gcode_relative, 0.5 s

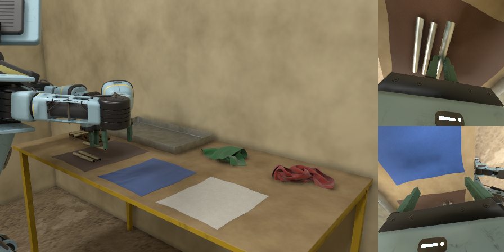R 438 -287 931, 0 0 -100, -100 -1 0, 110. L 492 -37 856, -1 -1 -100, 100 8 -1, 16. Base. Camera -407 -1411 1366, 73 64 -26, 66 -75 1

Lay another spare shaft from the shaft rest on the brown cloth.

T2 G91 G1 X-4.9 Y-8.1 Z-30.7 A0.1 B0.0 C-3.0 S7.8
